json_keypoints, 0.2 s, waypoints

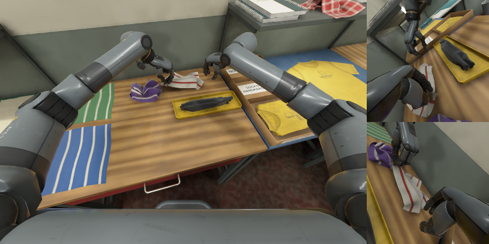R 717 -136 869, 11 -2 -99, 78 62 7, 28, tips 17 25 124, 25 69 124, 6 69 124, -13 40 66. L 684 84 856, 1 0 -100, -36 93 0, 0, tips 18 -43 122, 24 -57 124, 6 -53 122, -14 -43 57. Base. Head 0 55. Camera 122 0 1305, 57 0 -82, 0 -100 0
{"right": {"points": [704.5, -134.6, 988.5, 698.7, -151.2, 867.4, 735.8, -121.7, 871.0], "thumb": [16.9, 24.8, 123.5], "index": [25.5, 68.6, 124.4], "middle": [5.6, 69.0, 124.5], "ring": [-13.1, 39.9, 66.4]}, "left": {"points": [683.1, 84.3, 976.4, 680.7, 93.6, 856.4, 687.9, 74.9, 856.5], "thumb": [17.5, -42.8, 121.7], "index": [24.4, -57.3, 124.1], "middle": [5.6, -53.1, 122.1], "ring": [-13.5, -42.6, 56.6]}, "base": [0.0, 0.0, 0.000], "head": [-0.001, 0.959]}

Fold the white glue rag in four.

{"right": {"points": [694.6, -129.1, 983.1, 699.9, -143.5, 861.7, 733.4, -110.5, 868.6], "thumb": [16.9, 24.7, 123.5], "index": [25.6, 67.8, 124.5], "middle": [5.6, 69.3, 124.4], "ring": [-13.1, 40.4, 65.8]}, "left": {"points": [683.0, 83.4, 976.2, 680.5, 92.9, 856.2, 687.9, 74.3, 856.3], "thumb": [19.5, -56.8, 115.7], "index": [23.4, -48.8, 120.9], "middle": [5.6, -49.9, 120.9], "ring": [-13.3, -41.9, 56.7]}, "base": [0.1, 0.0, -0.001], "head": [0.003, 0.961]}
